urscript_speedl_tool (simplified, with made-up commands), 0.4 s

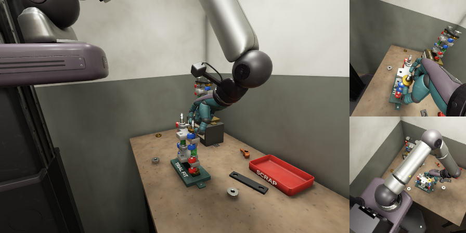R 44 191 459, -40 92 1, -17 -9 98, 30, tips 16 16 107, 16 78 108, 7 44 73, -10 40 63, -21 39 58. Base. Camera 372, -2 30 95, 100 6 0

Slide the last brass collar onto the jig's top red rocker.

speedl(in_tool([0.083, 0.169, -0.043, -0.03, -0.07, 0.44]), a=5)
rq_move(175)
set_thumb([0.000, 0.000, 0.000])
set_index([0.000, 0.000, 0.000])
set_middle([0.000, 0.000, 0.000])
set_ring([0.000, -0.001, 0.003])
set_little([0.000, 0.000, 0.000])
set_base([0.000, 0.000, 0.000])
